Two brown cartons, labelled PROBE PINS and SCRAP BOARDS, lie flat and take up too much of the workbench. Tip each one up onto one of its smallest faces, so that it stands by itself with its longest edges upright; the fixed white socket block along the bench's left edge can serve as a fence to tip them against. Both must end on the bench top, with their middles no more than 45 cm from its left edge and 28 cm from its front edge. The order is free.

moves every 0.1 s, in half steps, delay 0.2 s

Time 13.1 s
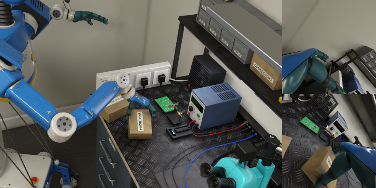C537 R520784584500600495600500508096t515492624i521604624m504602625e441752522 L464738715576507436438479424096t515512623i521394624m504394625e335760715

R500482463540500502500
R501486462540500502500
R501488462539500504500
R501492462539500504500
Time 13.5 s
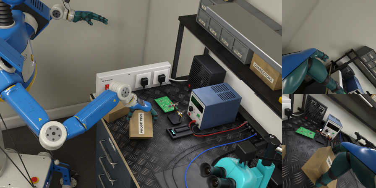C537 R521781578499597523600500508096t515492624i521604624m504602625e433755514 L464738715576507436439479424096t515512623i521394624m504394625e335760715

R501494462540500502500t502543501i499476504m501479500
R502496460540500502500
R500498459539500504500
R501502462539500504500
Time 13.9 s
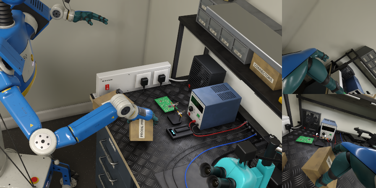C537 R521780571496587550600500508096t515492624i521604624m504602626e426759510 L464738715576508436438479424096t515512623i521394624m504394625e335760715

R501506462542500503500
R500508463540500502500
R500510463539500504500
R500514468537500503500
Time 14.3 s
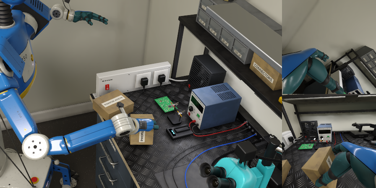C537 R522781564495569572600499508096t515492624i521604624m504602626e420764510 L464738715576508436439479424096t515512623i521394624m504394625e335760715

R500514472533500503500
R499512481524500502500
R500508488515500502500
R498504495509500500500
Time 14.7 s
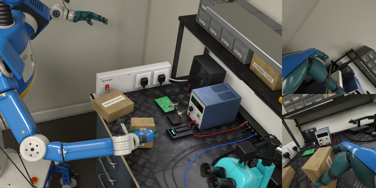C537 R522783559493550586600499508096t515492624i521604624m504602626e419768513 L464738714576508436438479424096t515512623i521394624m504394625e335760715

hold
hold
R498498503
Rt500542502
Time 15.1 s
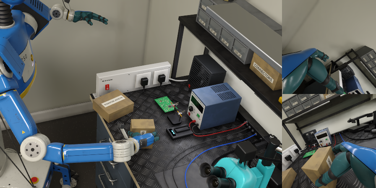C537 R522784558493547588600499508096t515492624i521604624m504602626e419768514 L464738714576508436438479424096t515512623i521394624m504394625e335760715

Rt500521503i499488503m500489501
R498498499t500501500i500500501m500499500
Rt500499500i500502500m500502500
Rt500498500i500502500m500504500
R498492495t500495498i500505497m500510496
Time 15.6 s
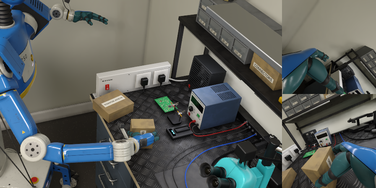C537 R522784558493547588600499508096t515489623i521609623m504603626e419768514 L464738714577508436439479424096t515512623i521394624m504394625e335760715

R499486486t501486492i500516488m500519488
R499472474499502502500t502474481i500523480m500519487
R495454465497504501500t501480484i500516486
R482438483492510502500t500490491i500506494m500510492
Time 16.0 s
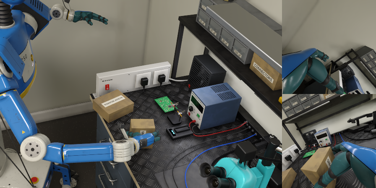C537 R522783556493547588600500508096t515478618i521620616m504617618e419767513 L464738715576507436439479424096t515512623i521394624m504394625e335760715

R462432522485520506500t498499498i500499501
R446434559482528508500
R436438577479532509500t500501500
R431450585476534510500
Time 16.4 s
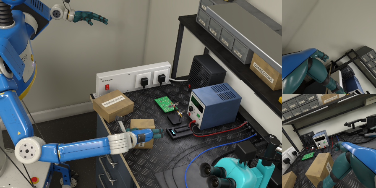C537 R518771556501554584600503497096t515463606i521630606m504630608e412764504 L464738714576508436438479424096t515512623i521394624m504394625e335760715

R431462590476536510500
R432476588476536510500
R432484588476538510500
R432492588476538510500
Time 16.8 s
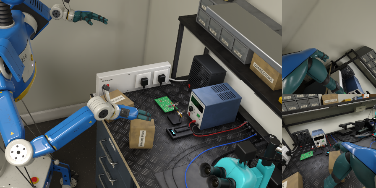C537 R505763573516568572596507472096t515464606i521630607m504631608e411763502 L464738714577507436439479424096t515512623i521394624m504394625e335760715

R433500591476538510500
R434514589475538511500
R436526586475536511500
R444530574478530511500e562500594
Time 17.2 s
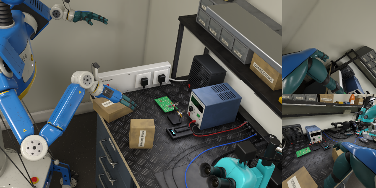C537 R492763591528580553584506446096t515464606i521630607m504631608e424767518 L464738714577508436439479424096t515512623i521394624m504394625e335760715

R458526559484518507500e572450543
R472524537490512506500e596380492
R479524520491512504500e595360489
R481522517493512505500e577374514
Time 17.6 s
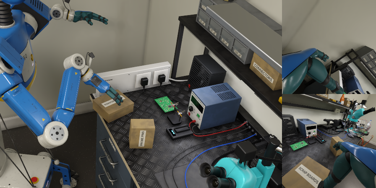C537 R482769605532587537572503431096t515464606i521630607m504631608e440757528 L464738715577507436439479424096t515512623i521394624m504394625e335760715

R479522520492512507500e558404535
R481520521493510505500e543426545
R487512515495506504500e525458533
Re508484514
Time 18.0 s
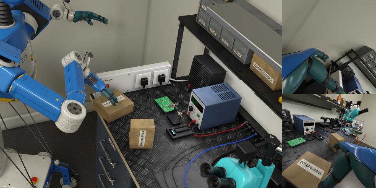C537 R478775609533590529565500424096t515464606i521630607m504631608e453736534 L464738715577508436439479424096t515512623i521394624m504394625e335760715

hold
R497496496500500500500
R497498496
hold
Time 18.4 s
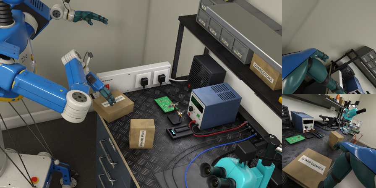C537 R477776610533591527564500423096t515464606i521630607m504631608e454734535 L464738715576507436439479424096t515512623i521394624m504394625e335760715

hold
R502512501
R506530506500502500500
R511548509
